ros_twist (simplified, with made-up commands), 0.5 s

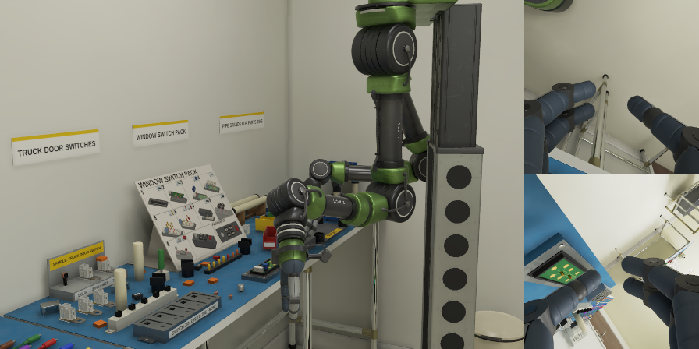R 310 -44 89, -6 81 -58, -79 32 53, 20, tips 0 -19 146, 12 18 146, -12 18 147. L 271 520 73, 0 0 -100, -22 98 0, 29, tips 0 24 145, 12 -23 146, -12 -23 146. Base. Camera 125 1670 545, 17 -97 -16, -98 -17 -1

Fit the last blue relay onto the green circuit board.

right_twist: {linear: {x: 0.026, y: -0.086, z: -0.023}, angular: {x: -0.55, y: -0.21, z: 0.36}}
right_gripper: {position: 0.020}
right_thumb: {thumb_x: 0.000, thumb_y: 0.000, thumb_z: 0.000}
right_index: {index_x: 0.000, index_y: 0.000, index_z: 0.000}
right_middle: {middle_x: 0.000, middle_y: 0.000, middle_z: 0.000}
left_twist: {linear: {x: 0.000, y: 0.000, z: 0.000}, angular: {x: 0.00, y: 0.00, z: 0.00}}
left_gripper: {position: 0.029}
left_thumb: {thumb_x: 0.000, thumb_y: 0.000, thumb_z: 0.000}
left_index: {index_x: 0.000, index_y: 0.000, index_z: 0.000}
left_middle: {middle_x: 0.000, middle_y: 0.000, middle_z: 0.000}
cmd_vel: {linear: {x: 0.000, y: 0.000}, angular: {z: 0.000}}
